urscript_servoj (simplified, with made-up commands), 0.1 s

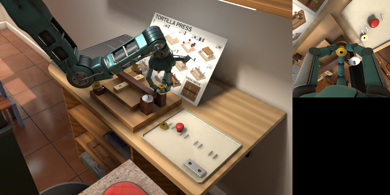R joints 40 21 100 33 -94 135, 474 -233 127, 0 1 -100, -96 -27 -1, 27, tips 0 -22 152, 20 11 153, -18 11 153. Torso joints 788. Base. Camera -172 -780 723, 57 55 -61, 69 -72 -1
servoj([0.6956, 0.3637, 1.7499, 0.5789, -1.6421, 2.3569])
rq_move(208)
set_thumb([0.000, -0.022, 0.152])
set_index([0.020, 0.011, 0.153])
set_middle([-0.018, 0.011, 0.153])
set_torso([0.788])
set_base([0.000, 0.000, 0.0000])

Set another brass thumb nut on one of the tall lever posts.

servoj([0.6951, 0.3638, 1.7475, 0.5792, -1.6414, 2.3545])
rq_move(203)
set_thumb([0.000, -0.023, 0.152])
set_index([0.020, 0.012, 0.153])
set_middle([-0.020, 0.011, 0.152])
set_base([0.000, 0.000, -0.0005])
